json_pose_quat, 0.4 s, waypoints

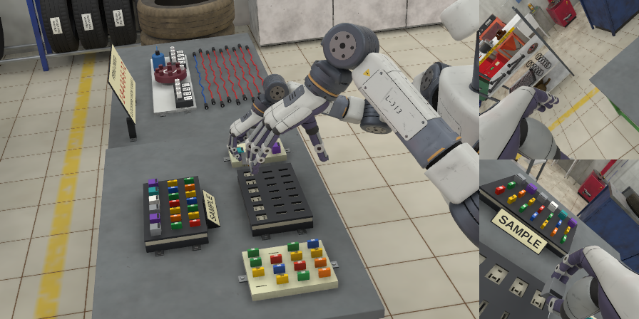R 581 -454 962, 0 0 -100, 99 11 0, 23, tips 15 28 124, 23 66 125, 6 65 125, -10 43 56, -22 42 51. L 500 303 1366, 0 0 -100, -100 0 0, 96, tips 15 12 123, 21 -106 124, 4 -106 125, -13 -107 122, -28 -104 102. Base. Camera 563 1287 1922, 2 -87 -49, -100 2 -8
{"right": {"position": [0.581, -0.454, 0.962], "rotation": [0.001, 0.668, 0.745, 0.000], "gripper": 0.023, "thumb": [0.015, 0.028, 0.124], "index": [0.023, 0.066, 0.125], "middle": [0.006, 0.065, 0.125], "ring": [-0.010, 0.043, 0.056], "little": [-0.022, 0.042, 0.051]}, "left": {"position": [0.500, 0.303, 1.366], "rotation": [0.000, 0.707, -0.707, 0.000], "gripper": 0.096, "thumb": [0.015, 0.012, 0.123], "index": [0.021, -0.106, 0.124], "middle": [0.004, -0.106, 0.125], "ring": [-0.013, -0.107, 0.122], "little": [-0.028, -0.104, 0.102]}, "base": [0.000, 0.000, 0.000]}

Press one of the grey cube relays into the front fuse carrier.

{"right": {"position": [0.562, -0.304, 0.962], "rotation": [0.001, 0.667, 0.745, 0.001], "gripper": 0.008, "thumb": [0.017, 0.049, 0.118], "index": [0.022, 0.056, 0.123], "middle": [0.005, 0.055, 0.121], "ring": [-0.010, 0.044, 0.055], "little": [-0.021, 0.041, 0.052]}, "left": {"position": [0.501, 0.303, 1.366]}}
